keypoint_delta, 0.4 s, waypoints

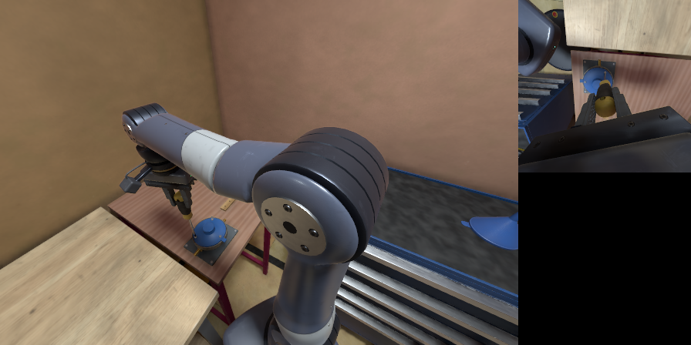R -211 375 328, 0 100 1, -99 -1 15, 31. Base. Camera 612, 0 64 77, 100 0 0

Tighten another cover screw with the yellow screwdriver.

R500509501492499505509499494
